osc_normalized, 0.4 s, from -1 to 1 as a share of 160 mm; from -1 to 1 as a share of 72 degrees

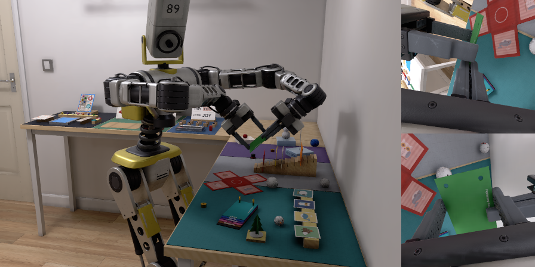R 399 88 181, 58 37 -72, 62 38 69, 69. L 439 80 199, -61 -38 -69, 58 37 -72, 1. Base. Camera 1053 -1014 512, -62 75 -24, 77 63 0

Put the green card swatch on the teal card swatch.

[-0.004, -0.001, -0.004, 0.000, 0.000, 0.000, -0.07, 0.005, 0.005, 0.007, 0.000, 0.000, 0.000, 0.75, 0.000, 0.000, 0.000]
